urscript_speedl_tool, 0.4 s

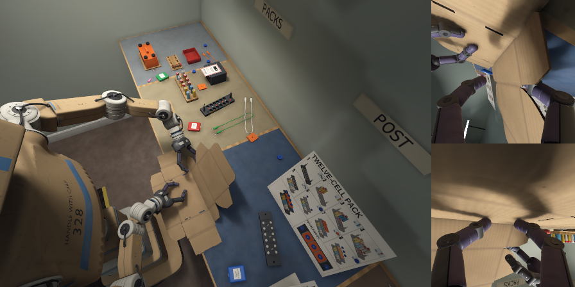R -139 1003 331, 53 58 62, -76 1 65, 34, tips 0 -26 146, 0 24 146. L -86 950 421, 41 53 -74, 69 36 63, 50, tips 0 34 146, 0 -33 147. Base. Camera 1869, 3 86 50, 100 -3 0

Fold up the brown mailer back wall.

speedl(in_tool([0.000, 0.000, 0.000, 0.00, 0.00, 0.00]), a=5) # right
rq_move(168) # right
set_thumb([0.000, -0.002, 0.002]) # right
set_index([0.000, 0.006, 0.001]) # right
speedl(in_tool([0.039, -0.073, -0.012, 0.09, 0.16, 0.88]), a=5) # left
rq_move(185) # left
set_thumb([0.000, 0.000, 0.000]) # left
set_index([0.000, 0.000, 0.000]) # left
set_base([0.000, 0.000, 0.000])
